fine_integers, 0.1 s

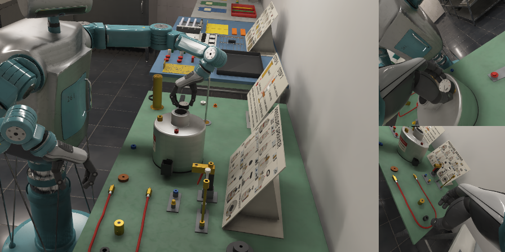R 329 -416 237, 0 0 -100, 87 50 0, 40, tips 15 19 124, 21 74 125, 4 74 125. L 504 199 213, 0 0 -100, 96 28 0, 39, tips 15 -19 125, 24 -73 125, 6 -73 126. Base. Camera 723 -1173 868, -12 87 -48, 98 17 6
32932,-41599,23671,15713,27203,11,3976,1523,1944,12445,2101,7391,12528,419,7449,12510,50364,19898,21292,-18799,-25155,-37,3938,1496,-1881,12484,2420,-7310,12540,587,-7329,12578,0,0,0

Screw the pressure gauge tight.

32924,-41595,23676,15712,27203,10,3950,1516,1971,12444,2104,7382,12530,416,7442,12514,50364,19898,21992,-18245,-25559,-37,4708,1596,-1381,12484,2420,-7810,12541,587,-7829,12578,4,-2,0
